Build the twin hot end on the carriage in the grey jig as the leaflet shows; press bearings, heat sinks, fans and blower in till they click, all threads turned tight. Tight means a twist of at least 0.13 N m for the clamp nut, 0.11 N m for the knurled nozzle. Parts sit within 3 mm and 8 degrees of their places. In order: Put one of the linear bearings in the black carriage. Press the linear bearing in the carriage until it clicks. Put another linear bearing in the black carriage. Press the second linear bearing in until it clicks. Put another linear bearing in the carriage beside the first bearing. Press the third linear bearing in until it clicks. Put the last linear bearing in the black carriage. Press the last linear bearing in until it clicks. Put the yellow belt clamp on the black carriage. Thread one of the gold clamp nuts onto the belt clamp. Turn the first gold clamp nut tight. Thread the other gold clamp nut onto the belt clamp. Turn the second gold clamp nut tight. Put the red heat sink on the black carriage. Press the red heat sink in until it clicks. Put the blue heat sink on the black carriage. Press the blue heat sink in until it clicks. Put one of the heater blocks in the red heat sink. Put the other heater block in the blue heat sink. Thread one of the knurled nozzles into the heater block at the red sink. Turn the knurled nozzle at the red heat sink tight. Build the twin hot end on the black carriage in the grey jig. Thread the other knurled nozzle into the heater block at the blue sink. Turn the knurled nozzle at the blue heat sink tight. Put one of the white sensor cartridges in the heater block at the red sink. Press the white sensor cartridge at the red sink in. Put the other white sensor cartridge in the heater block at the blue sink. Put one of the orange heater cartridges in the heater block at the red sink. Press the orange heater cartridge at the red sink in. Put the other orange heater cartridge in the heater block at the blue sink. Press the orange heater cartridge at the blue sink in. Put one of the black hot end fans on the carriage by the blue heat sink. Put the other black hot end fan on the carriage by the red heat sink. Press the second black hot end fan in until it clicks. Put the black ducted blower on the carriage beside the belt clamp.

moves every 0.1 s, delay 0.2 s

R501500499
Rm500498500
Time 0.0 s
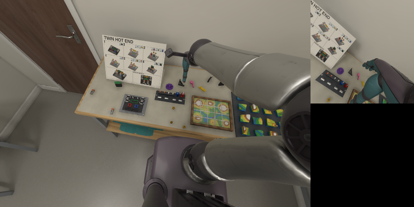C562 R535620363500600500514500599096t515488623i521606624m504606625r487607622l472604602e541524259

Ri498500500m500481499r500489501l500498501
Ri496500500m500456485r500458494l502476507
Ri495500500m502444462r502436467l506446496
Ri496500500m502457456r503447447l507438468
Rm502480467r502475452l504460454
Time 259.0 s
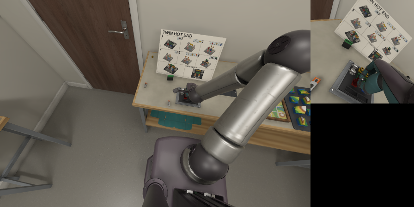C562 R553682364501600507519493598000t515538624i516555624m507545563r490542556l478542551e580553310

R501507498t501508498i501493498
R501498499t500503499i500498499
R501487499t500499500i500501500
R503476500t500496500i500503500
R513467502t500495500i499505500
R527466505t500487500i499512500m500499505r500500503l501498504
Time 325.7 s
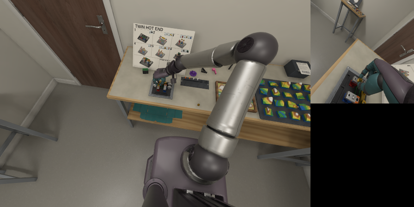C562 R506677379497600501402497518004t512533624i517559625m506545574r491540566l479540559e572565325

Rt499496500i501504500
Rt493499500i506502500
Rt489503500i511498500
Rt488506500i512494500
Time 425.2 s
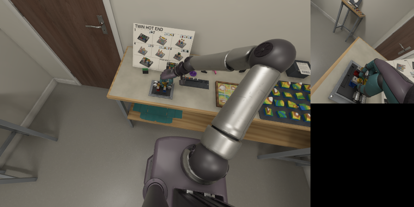C562 R518677377496600501402496519009t509529624i522562626m506544574r490541566l479539559e583566321

Rt505508499i495492498
Rt506507499i495492498
Rt506504500i496496499
Rt506503500
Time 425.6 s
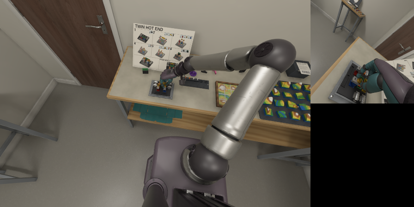C562 R518677377496600501402496519000t504538624i526554625m506544574r490541566l479539559e583566321

Rt507503499i497497498
R501500499t508503499i497497498
Rt509504498i496497498
Rt509504498i495496498
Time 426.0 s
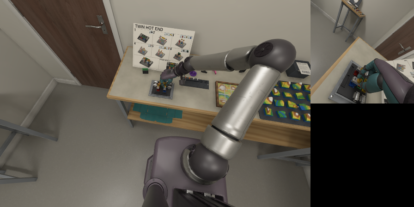C562 R518677377496600501402496519000t505537624i523555626m506544574r490541566l479539559e583566321

Rt509505498i495495498
Rt508506498
Rt507507499
Rt503498500i499503500
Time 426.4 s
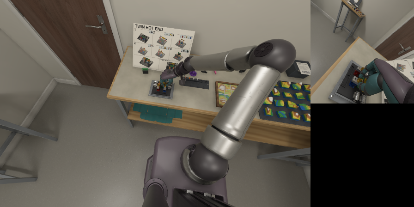C562 R518677377496600501402496519003t511533624i517558625m506544574r490541566l479539559e583567321

Rt502495500i499505500
Rt500495500i500505500
Rt495498500i505502500
Rt490502500i510498500
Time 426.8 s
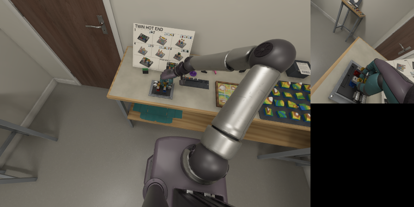C562 R518677377496600501402496519006t515531624i515561626m507544574r490541566l479539559e583567321

Rt487506500i512495500
Rt491507500i508494500
Rt497507500i502493500
Rt504508500i497492499
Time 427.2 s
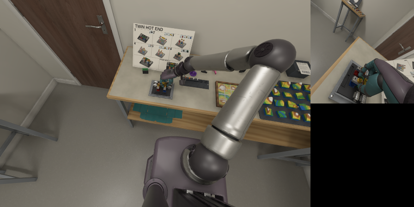C562 R518677377496600501402496519007t506531624i525561626m506544574r490541566l479539559e583566321

Rt507508499i495492498
Rt507504500
Rt506503499i497496498
Rt506503499i497496498
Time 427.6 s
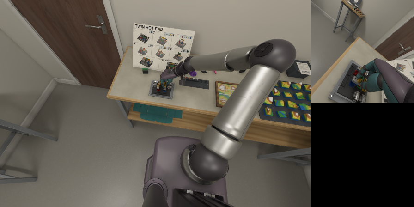C562 R518677377496600501402496519000t504538624i526554626m506544574r490541566l479539559e583566321

Rt507503499i496497498
Rt509503499i496497498
R500499499i495496498
Rt509505498
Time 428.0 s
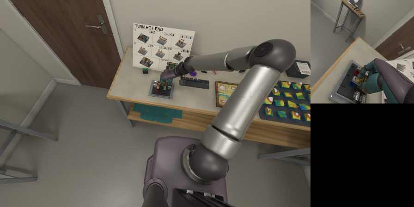C562 R518677377496600501402496519000t506536624i523556626m506544574r490541566l479539559e583567321

Rt509506498i497495498
hold
Rt504499500i498502500
Rt502496500i498504500
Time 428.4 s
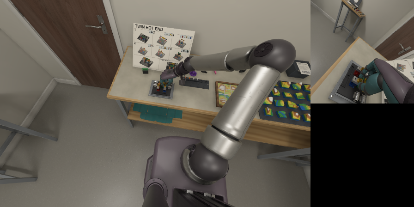C562 R518677377496600501402496519003t512533624i518558626m506544574r490541566l479539559e583567321

Rt502495500i499505500
Rt497497500i502503500
Rt491500500i508500500
Rt487505500i511496500
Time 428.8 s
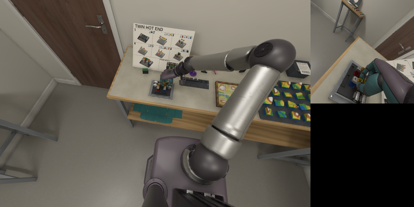C562 R518677377496600501402496519007t515531624i516561626m506544574r490541566l479539559e583567321

Rt489507500i511494500
Rt495507500i505493500
Rt502508499i499493499
Rt506508499i495492498
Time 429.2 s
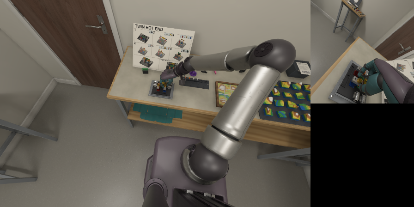C562 R518677377496600501402496519005t504532625i526560626m506544574r490541566l479539559e583566321

Rt507505499
Rt506503500i497496499
Rt506503500i497497499
Rt507503499i496497498
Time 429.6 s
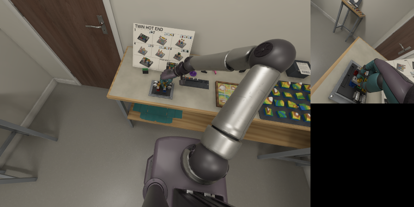C562 R518677377496600501402496519000t505538624i525554625m506544574r490541566l479539559e583566321

Rt508503499i496497498
Rt509504498i496497498
Rt510504498i496496498
Ri496495498
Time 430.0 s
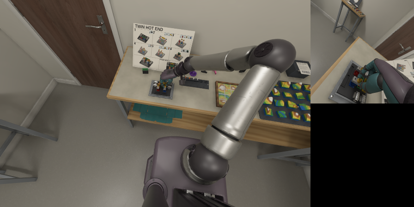C562 R518677377496600501402496519000t506536624i522556625m506544574r490541566l479539559e583567321

Rt508506498
Rt504500500i498501500
Rt503498500i499503500
Rt502496500i499505500
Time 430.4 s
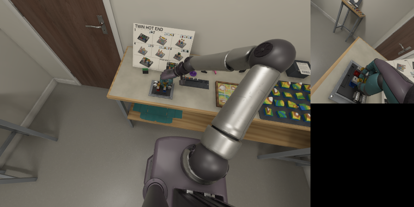C562 R518677377496600501402496519004t513533624i516558625m506544574r490541566l479539559e583567321

Rt499496500i501504500
Rt493498500i505502500
Rt488503500i510498500
Rt487506500i511494500
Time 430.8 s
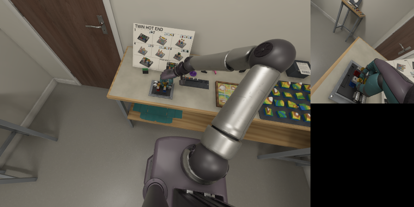C562 R518677377496600501402496519009t516529624i516562625m507544574r490541566l479539559e583567321

Rt493507500i508493500
Rt500508499i502493499
Rt505508499i496492498
Rt507508499i495492498
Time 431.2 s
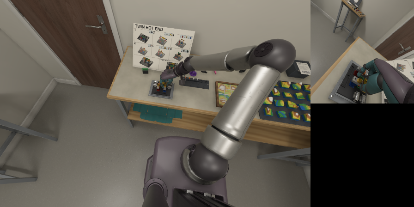C562 R518677377496600501402496519003t502533624i528558626m506544574r490541566l479539559e583566321

Rt506504500i496496499
Rt506503500
Rt507503499i497497498
Rt508503499i497497499
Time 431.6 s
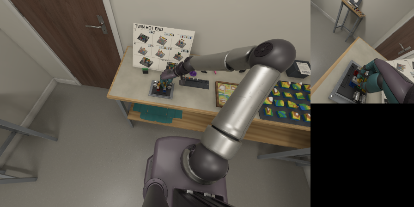C562 R518677377496600501402496519000t505538624i525554625m506544574r490541566l479539559e583566321

Rt509503498i496497498
Rt509504498i495497498
Rt509505498i495496498
hold
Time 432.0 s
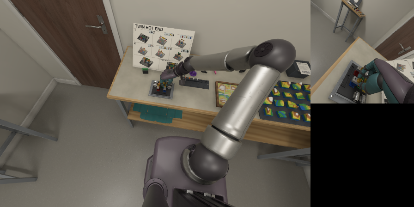C562 R518677377496600501402496519000t507536624i523556626m506544574r490541566l479539559e583566321

Rt507507499
Rt504499500i499502500
Rt503496500i499505500
Rt501495500
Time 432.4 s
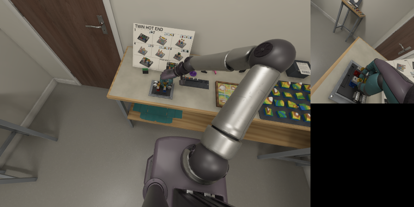C562 R518677377496600501402496519003t513533624i516559626m506544574r490541566l479539559e583567321

Rt495497500i503503500
Rt490501500i509499500
Rt487505500i512495500
Rt490507500i509493500
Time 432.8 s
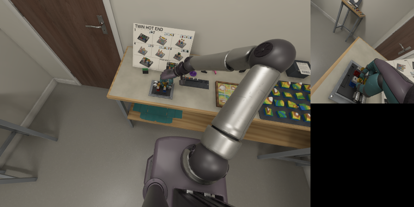C562 R518677377496600501402496519010t515529624i516563626m506544574r490541566l479539559e583566321

Rt496507500i503493500
Rt503508500i498493499
Rt506508499i495492498
Rt507505500i496495499
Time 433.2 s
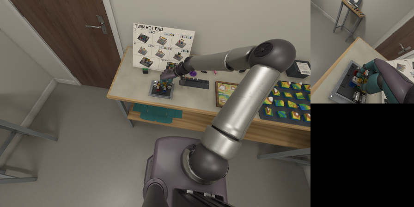C562 R518677377496600501402496519001t502535624i528557626m506544574r490541566l479539559e583566321

hold
Rt506503499i497497498
Rt507503499
Rt509503499i496497498
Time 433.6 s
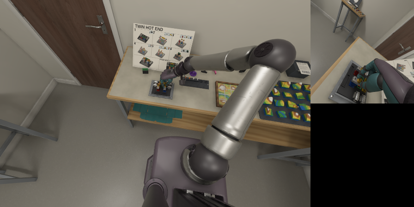C562 R518677377496600501402496519000t505537625i524554626m506544574r490541566l479539559e583566321

Rt509504498i495497498
Rt510504498i495496498
Ri496495498
Rt508507498
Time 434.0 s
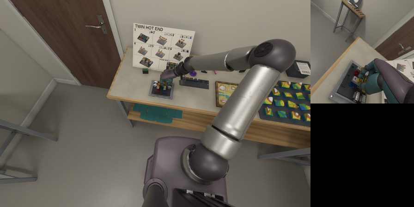C562 R518677377496600501402496519001t508535624i521557626m506544574r490541566l479539559e583567321

Rt504500500i498501500
Rt503497500i499504500
Rt501495500i499505500
Rt498497500i502504500
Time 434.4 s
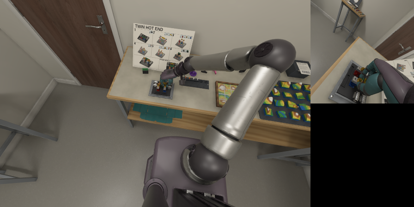C562 R518677377496600501402496519005t515532624i516559626m506544574r490541566l479539559e583567321

R500500499t492499500i507501500
Rt488504500i511497500
Rt488506500i511494500
Rt494507500i506493500
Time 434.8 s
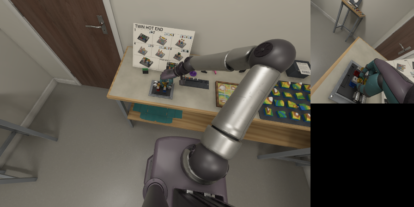C562 R518677377496600501402496519010t511529624i520563626m506544574r490541566l479539559e583567321

Rt501508499i500493499
Rt506508499i496492498
Rt506507499i495492498
Rt506504500i497496499
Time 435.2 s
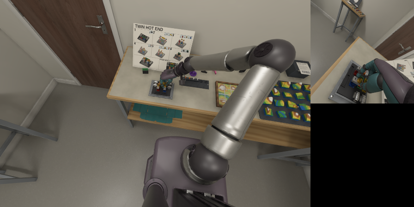C562 R517677377496600501402496519000t504537624i527555625m506544574r490541566l479539559e583567321

Rt506503500i497497499
Rt507503499i497497498
Rt508503498i496497498
Rt509504498i496497498
